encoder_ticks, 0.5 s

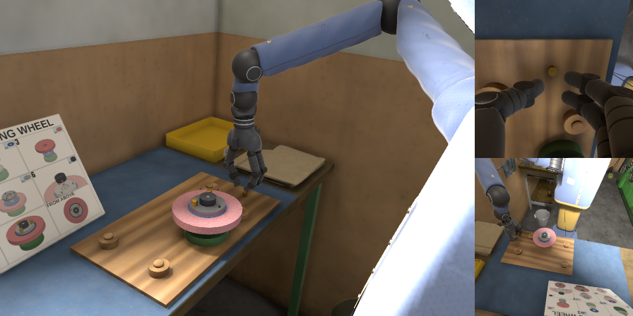R joints 123 45 -133 112 -68 19 -34, 685 -335 68, -9 0 -100, -99 -7 9, 24, tips 0 -24 177, 15 23 178, -15 22 178. Torso joints 641. Base. Camera 55 511 632, 56 -71 -42, -76 -64 7
3447,2563,540,3324,1272,2260,1666,24,0,-24,177,15,23,178,-15,22,178,641,0,0,2048

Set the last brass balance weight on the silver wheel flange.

3429,2569,551,3321,1266,2243,1655,24,0,-24,177,15,23,178,-15,22,178,642,0,0,2048
